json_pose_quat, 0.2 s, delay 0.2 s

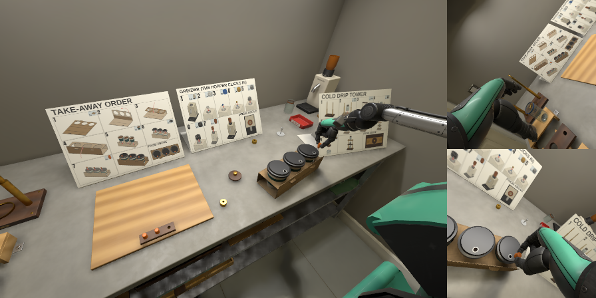R 429 -641 156, 2 -2 -100, 99 -17 2, 0, tips 15 37 124, 16 59 125, 7 45 63, -10 43 56, -22 42 51. L 422 403 245, 47 3 -88, -83 35 -43, 96, tips 15 10 124, 21 -104 125, 4 -104 125, -12 -105 122, -28 -102 104. Base. Head -26 36. Camera 114 -40 572, 68 -36 -64, -44 -90 4
{"right": {"position": [0.429, -0.641, 0.156], "rotation": [0.015, 0.764, 0.646, 0.001], "gripper": 0.000, "thumb": [0.015, 0.037, 0.124], "index": [0.016, 0.059, 0.125], "middle": [0.007, 0.045, 0.063], "ring": [-0.010, 0.043, 0.056], "little": [-0.022, 0.042, 0.051]}, "left": {"position": [0.422, 0.403, 0.245], "rotation": [0.206, -0.557, 0.795, -0.127], "gripper": 0.096, "thumb": [0.015, 0.010, 0.124], "index": [0.021, -0.104, 0.125], "middle": [0.004, -0.104, 0.125], "ring": [-0.012, -0.105, 0.122], "little": [-0.028, -0.102, 0.104]}, "base": [0.000, 0.000, 0.000], "head": [-0.462, 0.622]}

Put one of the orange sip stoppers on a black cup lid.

{"right": {"position": [0.422, -0.652, 0.145], "rotation": [0.003, 0.772, 0.636, -0.005], "thumb": [0.016, 0.049, 0.120], "index": [0.018, 0.047, 0.121], "middle": [0.007, 0.045, 0.062], "little": [-0.021, 0.041, 0.051]}, "left": {"little": [-0.028, -0.103, 0.103]}, "head": [-0.461, 0.622]}
